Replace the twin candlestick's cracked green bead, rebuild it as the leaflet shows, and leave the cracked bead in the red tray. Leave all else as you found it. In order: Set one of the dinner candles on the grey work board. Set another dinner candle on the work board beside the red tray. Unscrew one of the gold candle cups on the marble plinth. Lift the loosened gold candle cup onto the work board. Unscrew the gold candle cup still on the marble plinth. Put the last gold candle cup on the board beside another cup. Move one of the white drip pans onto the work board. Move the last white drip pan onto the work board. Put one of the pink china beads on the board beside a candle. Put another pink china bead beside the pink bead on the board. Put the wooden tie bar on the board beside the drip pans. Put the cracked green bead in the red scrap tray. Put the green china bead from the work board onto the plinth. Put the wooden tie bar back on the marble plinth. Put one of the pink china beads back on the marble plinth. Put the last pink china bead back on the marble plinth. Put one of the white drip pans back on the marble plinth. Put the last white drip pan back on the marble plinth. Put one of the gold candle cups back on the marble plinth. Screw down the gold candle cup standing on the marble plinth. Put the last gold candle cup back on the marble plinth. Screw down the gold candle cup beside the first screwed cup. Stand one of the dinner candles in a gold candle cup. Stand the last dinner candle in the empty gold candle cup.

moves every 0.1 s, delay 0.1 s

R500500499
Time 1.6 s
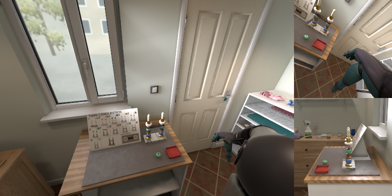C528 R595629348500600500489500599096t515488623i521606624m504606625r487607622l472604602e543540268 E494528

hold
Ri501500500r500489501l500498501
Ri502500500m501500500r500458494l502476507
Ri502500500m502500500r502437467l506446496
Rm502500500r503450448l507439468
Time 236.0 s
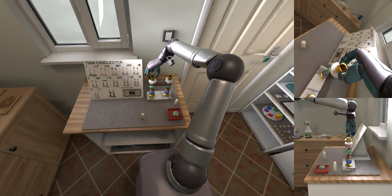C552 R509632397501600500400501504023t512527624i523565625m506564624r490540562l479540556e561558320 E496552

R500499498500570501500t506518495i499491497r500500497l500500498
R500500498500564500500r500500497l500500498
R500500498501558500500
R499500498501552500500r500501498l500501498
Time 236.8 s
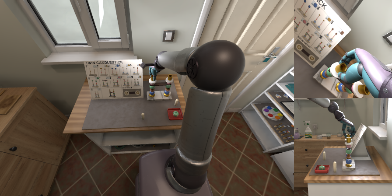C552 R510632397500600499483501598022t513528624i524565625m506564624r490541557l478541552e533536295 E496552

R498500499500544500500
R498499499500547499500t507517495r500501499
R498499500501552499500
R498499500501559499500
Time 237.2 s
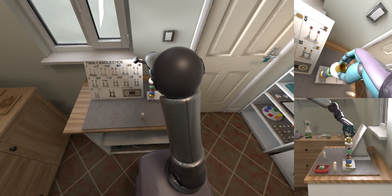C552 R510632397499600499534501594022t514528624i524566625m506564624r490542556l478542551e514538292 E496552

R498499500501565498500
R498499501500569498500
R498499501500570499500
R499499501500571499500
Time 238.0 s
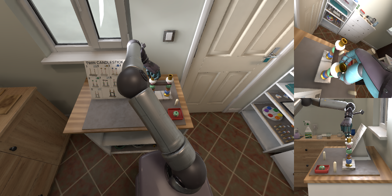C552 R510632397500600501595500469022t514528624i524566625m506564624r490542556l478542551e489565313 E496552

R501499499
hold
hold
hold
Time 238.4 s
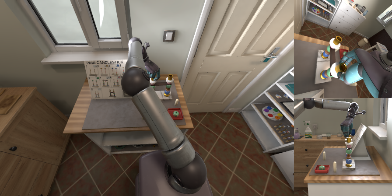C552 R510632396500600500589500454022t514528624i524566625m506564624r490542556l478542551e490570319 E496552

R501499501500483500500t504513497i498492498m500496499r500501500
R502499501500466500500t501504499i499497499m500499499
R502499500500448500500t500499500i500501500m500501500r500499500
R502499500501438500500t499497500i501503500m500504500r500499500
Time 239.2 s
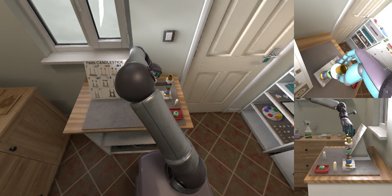C552 R511632397500600500585501552033t514522624i524571625m506569624r490542556l478542551e493551299 E496552

R499500498501437500500m500501500r500500501l500499501
R500499498501444500500m500502500r500498503l500500503
R500498499501449500500t501500500i500501500m500502501r500499506l500499503
R501497500501454500500l501498506
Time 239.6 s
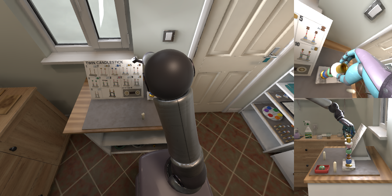C552 R510633397500600499528501596034t514522624i524571625m506570624r490540558l478541553e510539292 E496552

R501497500501458501500r500500503
R501497500501460501500r500500502l500500503
R501498500500458501500m501501500r500500502l500500502
R501498500500455501500r500500502
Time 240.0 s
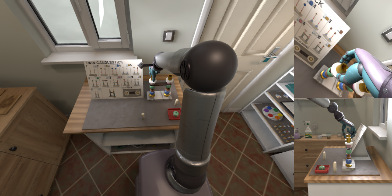C552 R510633397501600500477501597035t515522624i524572625m506571625r490540563l478540558e530536295 E496552

R501497500500453502500r500500502
R501496500500447502500r500500502
R501496500500439502500
R501497501500433502500
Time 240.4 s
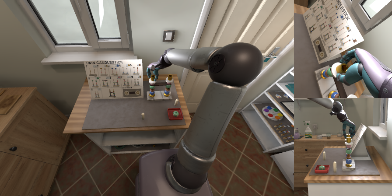C552 R510633397502600500427502569035t515522624i524572625m507572625r490540566l478539559e549541302 E496552

R502497501500431502500t500502500i500499500m500497500
R502498500499430502500t500505500i500491500m500495500
R503499499499430502500i500496500m500495500
R502500499498435501500t500499500i500496500m500495500
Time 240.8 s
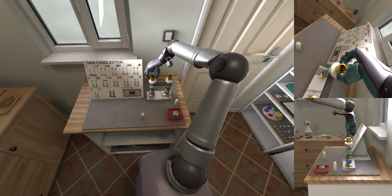C552 R509632397501600501400501494029t515524624i524567625m507569625r490540566l478539559e561556317 E496552

R502500499499442501500t499500500i499500500m500497500
R502499498499470500500t500507499i499496500m499497499r500500499
R502499498499505500500t501515496i499493498m499495497r500500497l501500497
R502499498499537500500t502518495i499490497m499494497
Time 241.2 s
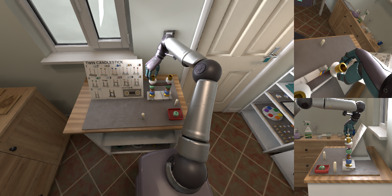C552 R510632397500600501419501442025t515526624i524567626m506565625r490540566l478539559e556570331 E496552

R502499498499556500500r500500497e519458460
R501499498499566501500t503517495i498489497m500494498r500500497l501500498
R501499498500570501500r500500497l501500498
R501499498500571501500t505517495r500500497l500500498
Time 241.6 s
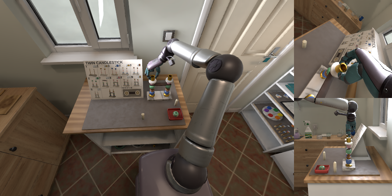C552 R510632397501600500400501501022t513528624i524565625m506563624r490540562l479539556e561559321 E496552

R501499498500571501500r500500497l500500498
R500500498500566500500
R500500498501559500500r500501498l500501498
R500500499501553500500
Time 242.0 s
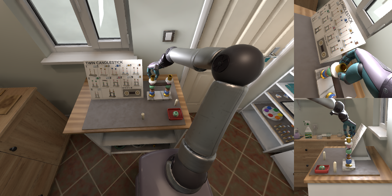C552 R510633397501600499432501573022t513528624i523566625m506564624r490540559l479539553e552543304 E496552

R499499499501548501500
R499499499501544501500r499501499l500501499
R499499499501542501500
R499500499501542500500
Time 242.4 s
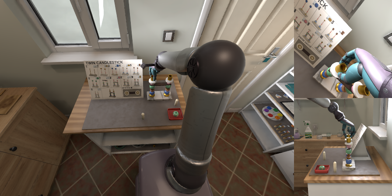C552 R510633397500600499481501598022t513528624i523565625m506563624r490541557l479541552e534537296 E496552

R499499499500544500500t506517495r500501499l500501499
R499499500500547500500
R499499500501552499500
R499499500501559499500
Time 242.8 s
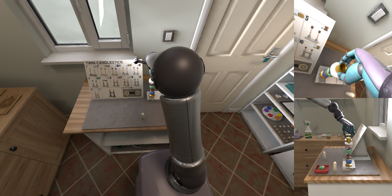C552 R510633397499600499532502595022t514527624i523565625m506563624r490542556l478542551e514538293 E496552

R499499501501566498500
R499499501501569499500
R499499501501571499500
R499499501500571499500
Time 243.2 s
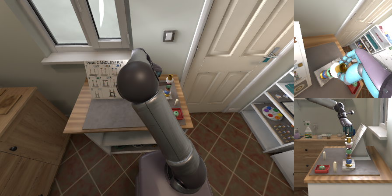C552 R511632397499600500589501546022t514527624i523565625m506563624r490542556l478542551e495548297 E496552

R499499500500568499500
R500500500500561499500
R500500499500540500500t503510498i499494499m500498500
R501500499500506500500t500501500i500499500m500499500
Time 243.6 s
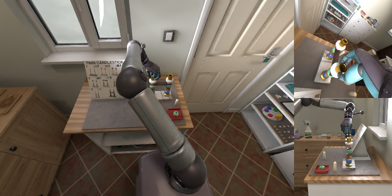C552 R510632397500600501596500471022t514527624i523565625m506563624r490542556l478542551e488565312 E496552

R501499500500473500500t500498500i500502500m500502500
R501499500500449500500t501496500i500504500m500504500
R500499500500436500500t501497500i500504500
R500500498500431500500i500503500
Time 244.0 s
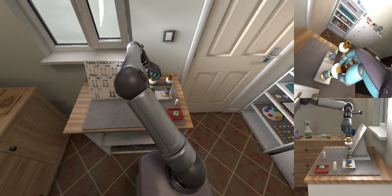C552 R511632397500600500600500502029t514523624i523568625m506567625r490542556l478542551e488562309 E496552

R500500498500430500500i500502500m500502500r500499502l500499501
R500500498500430500500m500502500l500499502
R500499498501433500500m500502500l501499502
R500499498501440500500t501500500m500502500r500499504l501498502
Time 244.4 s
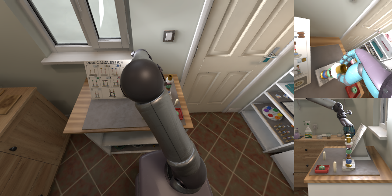C552 R511633397499600499566501575033t514522624i523571625m506569625r490541558l478541552e497546295 E496552

R500498498502446500500i500501500r500499504l501498503
R500498499502452500500m501502501l500499505
R500498500501456501500r500500502
R501497500501458501500r500500502
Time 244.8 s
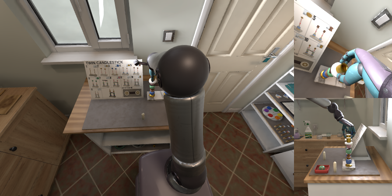C552 R510633397501600499509501600034t515522624i523572625m506571625r490540562l478539556e517537293 E496552

R501497500501459501500r500500502l501500502
R502497500501457501500r500500502
R501497500500455501500r500500502
R501497500500451502500r500500502l500500501
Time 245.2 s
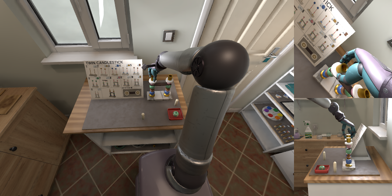C552 R510633397502600500460501592035t515522624i523572625m507572626r490540564l479539559e536537297 E496552

R500497500500444502500
R501497500500437502500
R501497500500432502500
R502498500500430502500t500504501i500495500m500494500
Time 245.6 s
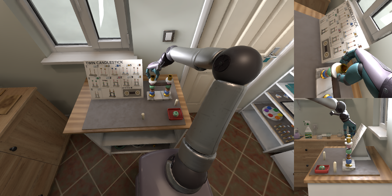C552 R509633397502600500411502546035t515522624i523572625m507572626r490540566l479539560e555545307 E496552

R502498500499430502500
R502499499499431501500t500504500i500495500m500494500
R502500499498437501500t500500499i500495500m500495500
R502500498498447500500t501506498i500497499m500498499l500500499
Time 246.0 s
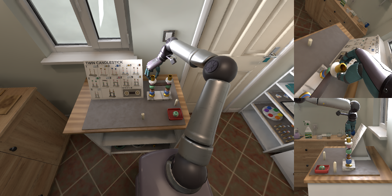C552 R509632397501600502406501467026t515525625i524567626m507566626r490540566l479539560e560562324 E496552

R502500498498466500500t501513497i499494498m499496497r500500497l500500497
Rt502520495i499492497m499493496l501500497
R502499498t501518495i499491497r500500497
Ri499490497r500500497l501501497
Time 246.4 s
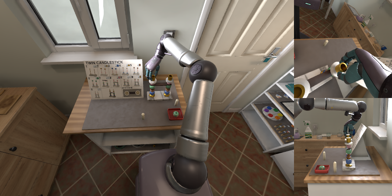C552 R510632397500600500425500434023t515528624i524567625m506564624r490540563l479539557e554573334 E496552

hold
R501499498500500500500r500500497l500500498
R501499498500510500500r500500497l500500498
R502499497500526500500
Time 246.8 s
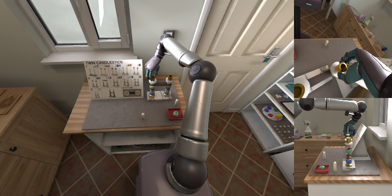C552 R510633397500600500426500433022t514528624i524567625m506564624r490540560l479540554e553573334 E496552

R502499497500545500500
R501499497500559500500r500501498l500501498
R501499497500567501500
R501499497500570501500t505517496
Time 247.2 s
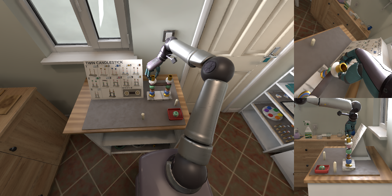C552 R510633396501600500402501479022t512528624i524566625m506564624r490540558l479540552e560564325 E496552

R501499498500571501500r499501499l500501499
R500499498500571501500
R500500498501567501500t506517495r499502499
R500500498501560501500
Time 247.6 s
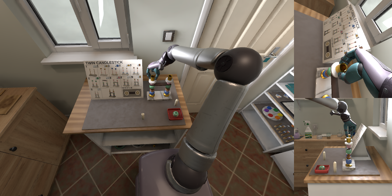C552 R510633397501600499418501558022t512528624i524566625m506564624r490541556l478542551e557547308 E496552

R500500498501554500500
R500500498501548500500
R499500498501545500500
R499500499501542501500
